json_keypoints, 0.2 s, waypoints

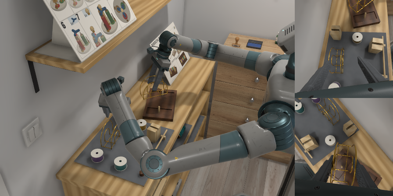R 681 -106 1029, 22 20 -95, 69 -72 1, 58. L 731 183 1013, 17 -43 -89, -97 -25 -7, 86. Base. Camera 159 1148 1894, 33 -75 -57, -91 -40 0
{"right": {"points": [654.4, -130.0, 1143.4, 654.2, -77.5, 1028.7, 708.1, -134.1, 1029.3]}, "left": {"points": [710.7, 234.5, 1119.7, 679.5, 170.2, 1009.6, 782.4, 196.4, 1016.6]}, "base": [0.0, 0.0, 0.000]}

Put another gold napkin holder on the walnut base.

{"right": {"points": [658.1, -201.3, 1140.4, 670.1, -152.8, 1026.1, 708.8, -208.9, 1026.7]}, "left": {"points": [766.8, 210.7, 1080.5, 721.2, 161.7, 967.6, 826.9, 173.3, 970.0]}, "base": [0.1, -0.1, 0.000]}
